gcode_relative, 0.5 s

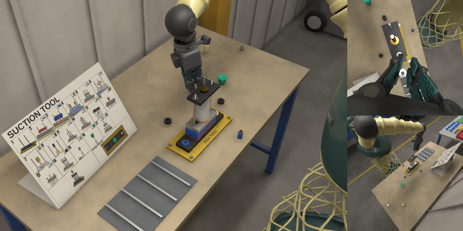R 607 -86 302, -19 -9 -98, -49 87 1, 19. Base. Camera 521 848 1058, 11 -71 -69, -99 -16 1

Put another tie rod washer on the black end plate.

G91 G1 X-38.9 Y-56.6 Z15.5 A-3.7 B6.4 C-19.5 S9.0
